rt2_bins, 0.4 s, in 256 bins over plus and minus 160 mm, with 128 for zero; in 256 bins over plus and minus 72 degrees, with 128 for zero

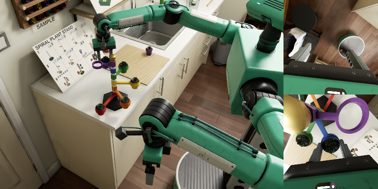R 773 -68 234, 0 0 -100, 89 45 0, 49. L 436 547 335, 0 0 -100, 0 -100 0, 110. Base. Camera 415 933 979, 11 -72 -69, -98 -18 3

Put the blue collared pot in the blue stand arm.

0 128 128 128 128 128 128 114 128 128 128 128 128 128 0 128 128 128
